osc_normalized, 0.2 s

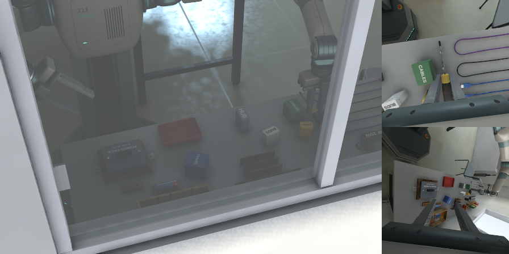R 554 -128 280, 0 70 -71, 0 71 70, 60. L 551 612 40, 0 0 -100, -1 100 0, 26. Base. Camera 1875 -185 1446, -68 19 -70, 28 96 -1

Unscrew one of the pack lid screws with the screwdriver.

[-0.003, -0.001, 0.001, 0.000, 0.000, 0.000, 0.07, -0.005, -0.050, 0.252, -0.022, -0.007, -0.028, 1.00, 0.000, 0.000, 0.000]
